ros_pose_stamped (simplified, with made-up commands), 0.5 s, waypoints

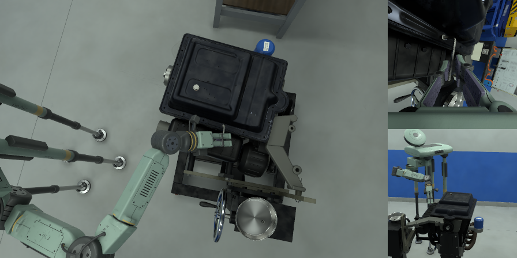R 441 705 972, 36 70 -62, 32 53 78, 14. Camera 476 552 1885, -14 9 -99, 56 83 0
pose: {position: {x: 0.4414, y: 0.7047, z: 0.9725}, orientation: {x: 0.230, y: 0.871, z: 0.424, w: 0.094}}
gripper: {position: 0.0139}

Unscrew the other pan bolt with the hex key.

pose: {position: {x: 0.4478, y: 0.6883, z: 0.9750}, orientation: {x: 0.354, y: 0.920, z: 0.166, w: 0.011}}
gripper: {position: 0.0140}
